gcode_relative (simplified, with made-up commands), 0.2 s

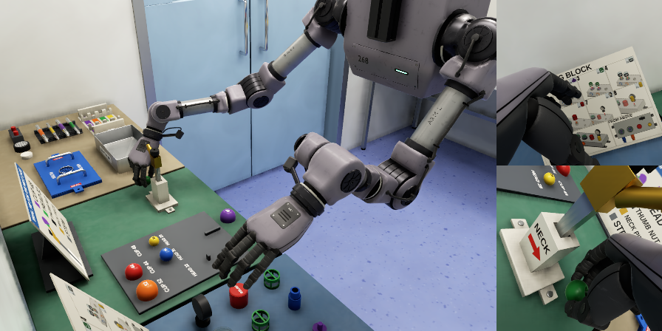R 562 -498 51, 7 -12 -99, 83 56 0, 23, tips 15 29 124, 22 68 125, 5 66 125, -12 43 56, -28 40 51. L 645 209 285, 31 -24 -92, -95 -17 -28, 96, tips 15 12 123, 26 -105 124, 5 -106 125, -16 -106 122, -40 -102 103. Base. Camera 964 691 819, -48 -71 -51, -82 57 -1

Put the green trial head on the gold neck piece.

T1 G91 G1 X-18.3 Y-4.2 Z5.8 A-3.8 B-1.5 C-5.8 S7.9
T1 M100 (thumb) 1.8 8.9 -6.2
T1 M100 (index) -0.1 -4.4 -1.6
T1 M100 (middle) 0.0 -4.3 -2.7
